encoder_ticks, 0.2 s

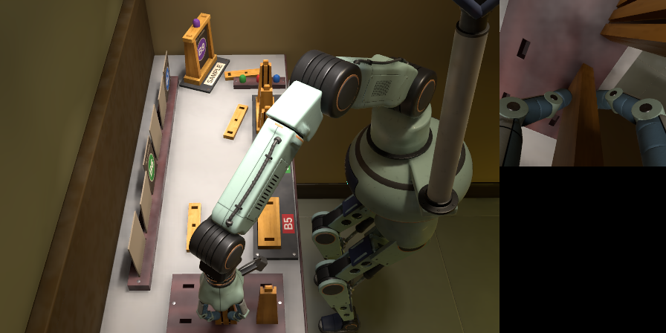R joints -49 47 71 -8 58 -38, 396 465 86, 0 -1 -100, 0 100 -1, 21, tips 0 -21 146, 15 9 146, -14 9 146. Torso joints 269. Base. Camera 336 952 1095, 0 -66 -75, -100 0 -1
1496,2580,2852,1963,2703,1620,21,0,-21,146,15,9,146,-14,9,146,269,0,0,2048

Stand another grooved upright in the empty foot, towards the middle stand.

1496,2577,2852,1963,2706,1620,2,0,-15,145,11,6,143,-10,6,143,269,0,0,2048
